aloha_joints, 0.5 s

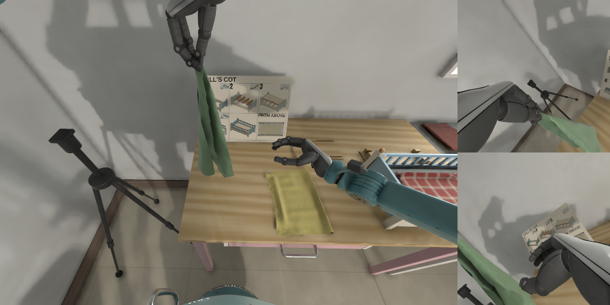R joints 33 61 -58 109 30 9 111, 472 -142 1030, 9 99 -14, 100 -9 0, 37, tips 16 21 124, 21 73 125, 4 73 126. L joints 135 -6 -114 60 111 -115 129, 486 58 1273, -1 0 -100, -20 -98 0, 0, tips 16 -48 124, 23 -55 127, 5 -44 123. Torso joints 366. Base. Head 0 49. Camera 128 0 1419, 66 0 -75, 0 -100 0
[2.360, -0.108, -1.993, 1.049, 1.932, -2.012, 2.253, 0.00, 0.016, -0.048, 0.124, 0.023, -0.055, 0.127, 0.005, -0.044, 0.123, 0.570, 1.070, -1.005, 1.905, 0.524, 0.152, 1.937, 0.38, 0.016, 0.021, 0.124, 0.021, 0.073, 0.125, 0.004, 0.073, 0.126, 0.366, 0.000, 0.000, 0.000, -0.001, 0.849]

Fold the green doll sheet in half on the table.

[2.398, -0.214, -2.210, 0.893, 2.150, -2.014, 2.310, 0.00, 0.020, -0.084, 0.104, 0.019, -0.027, 0.113, 0.005, -0.036, 0.117, 0.570, 1.068, -1.007, 1.901, 0.523, 0.154, 1.937, 0.38, 0.015, 0.021, 0.124, 0.021, 0.073, 0.126, 0.004, 0.073, 0.125, 0.366, 0.000, 0.000, 0.000, -0.001, 0.849]
